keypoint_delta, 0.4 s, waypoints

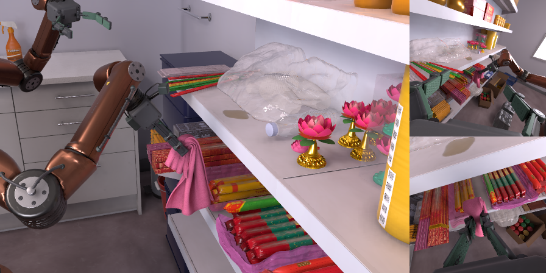R -63 490 1093, 60 77 20, 32 0 -95, 12. L -360 228 1413, 73 30 -61, -66 7 -75, 138. Camera 1491, 0 39 92, 100 -1 0

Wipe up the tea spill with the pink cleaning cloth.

R514384512500502495496502504 L500500500
